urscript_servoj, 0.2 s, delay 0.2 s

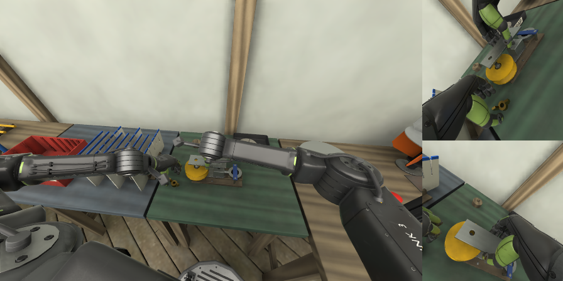R joints 81 -4 -91 89 -136 82 -94, 458 163 908, -1 7 -100, 98 18 0, 45, tips 15 16 125, 21 76 125, 4 77 126, -12 78 121, -28 73 109. L joints 55 86 -79 136 40 -51 56, 364 289 862, 0 0 -100, -98 20 0, 48, tips 15 -14 125, 21 -76 125, 4 -77 125, -12 -78 122, -28 -80 109. Torso joints 400. Base. Camera 101 31 1375, 69 24 -68, 33 -94 0
servoj([1.4090, -0.0632, -1.5805, 1.5486, -2.3692, 1.4309, -1.6365]) # right
rq_move(136) # right
set_thumb([0.015, 0.016, 0.125]) # right
set_index([0.021, 0.076, 0.125]) # right
set_middle([0.004, 0.077, 0.126]) # right
set_ring([-0.012, 0.078, 0.121]) # right
set_little([-0.028, 0.073, 0.109]) # right
servoj([0.9600, 1.4952, -1.3726, 2.3783, 0.6966, -0.8907, 0.9725]) # left
rq_move(127) # left
set_thumb([0.015, -0.014, 0.125]) # left
set_index([0.021, -0.076, 0.125]) # left
set_middle([0.004, -0.077, 0.125]) # left
set_ring([-0.012, -0.078, 0.122]) # left
set_little([-0.028, -0.080, 0.109]) # left
set_torso([0.400])
set_base([0.000, 0.000, 0.0000])

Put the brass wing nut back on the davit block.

servoj([1.4101, -0.0614, -1.5796, 1.5497, -2.3694, 1.4298, -1.6367]) # right
rq_move(176) # right
set_thumb([0.016, 0.041, 0.119]) # right
set_index([0.020, 0.063, 0.122]) # right
set_middle([0.004, 0.070, 0.124]) # right
set_ring([-0.012, 0.075, 0.121]) # right
servoj([0.9470, 1.4915, -1.3810, 2.3646, 0.6821, -0.8696, 0.9682]) # left
rq_move(133) # left
set_thumb([0.014, -0.016, 0.124]) # left
set_index([0.021, -0.077, 0.125]) # left
set_middle([0.004, -0.078, 0.125]) # left
set_base([0.000, 0.000, -0.0001])
